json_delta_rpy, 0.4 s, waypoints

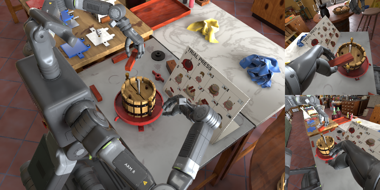R 320 -253 301, -48 47 -74, 71 71 0, 13, tips 15 33 124, 24 61 125, 6 61 126, -10 40 66, -21 39 60. L 411 116 268, -29 -20 -94, -59 81 1, 23, tips 15 -27 124, 24 -65 125, 6 -65 125, -10 -43 56, -22 -42 51. Base. Camera -122 -719 1185, 36 51 -78, 81 -58 0

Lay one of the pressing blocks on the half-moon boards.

{"right": {"position": {"x": 0.1, "y": -0.4, "z": -0.6}, "rotation": {"roll": 0.0, "pitch": 0.1, "yaw": 0.0}, "thumb": {"thumb_x": 0.0, "thumb_y": -0.5, "thumb_z": -0.1}, "index": {"index_x": 0.0, "index_y": 0.1, "index_z": 0.5}, "middle": {"middle_x": 0.0, "middle_y": -0.7, "middle_z": -0.4}, "ring": {"ring_x": -0.1, "ring_y": 0.2, "ring_z": -0.2}, "little": {"little_x": 0.3, "little_y": -0.1, "little_z": 0.1}}, "left": {"position": {"x": -22.8, "y": -68.2, "z": 10.0}, "rotation": {"roll": -0.4, "pitch": 0.5, "yaw": -25.4}, "grip": 0.09, "thumb": {"thumb_x": 1.2, "thumb_y": -14.8, "thumb_z": -3.9}, "index": {"index_x": -1.0, "index_y": 7.8, "index_z": -2.0}, "middle": {"middle_x": -0.3, "middle_y": 6.8, "middle_z": -2.2}, "ring": {"ring_x": -0.2, "ring_y": -0.3, "ring_z": -0.3}, "little": {"little_x": 0.7, "little_y": 0.9, "little_z": 0.8}}, "base": {"forward": 0.1, "left": 0.1, "turn_left": 0.0}}
